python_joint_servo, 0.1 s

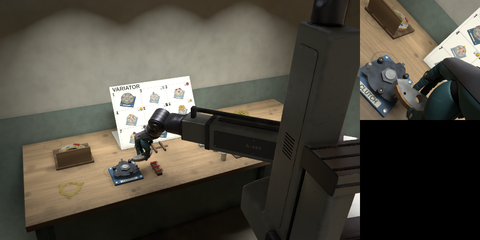R joints -52 87 69 -21 -56 36, 481 491 950, 0 -1 -100, 92 40 0, 29, tips 15 25 122, 24 68 123, 6 69 122, -8 29 64, -17 31 57. Torso joints 677. Base. Camera -611 586 1674, 87 -19 -46, -21 -98 2
arm.servo_j([-0.911, 1.525, 0.069, -0.362, -0.977, 0.620])
arm.gripper.move(0.029)
arm.move_thumb(0.015, 0.025, 0.122)
arm.move_index(0.024, 0.068, 0.123)
arm.move_middle(0.006, 0.069, 0.122)
arm.move_ring(-0.008, 0.029, 0.064)
arm.move_little(-0.017, 0.031, 0.057)
torso.move(0.677)
base.move(0.000, 0.000, 0.000)

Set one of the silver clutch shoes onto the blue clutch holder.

arm.servo_j([-0.973, 1.504, 0.086, -0.376, -0.959, 0.656])
arm.gripper.move(0.014)
arm.move_thumb(0.018, 0.053, 0.112)
arm.move_index(0.022, 0.052, 0.119)
arm.move_middle(0.005, 0.057, 0.118)
arm.move_ring(-0.008, 0.029, 0.063)
arm.move_little(-0.016, 0.031, 0.058)
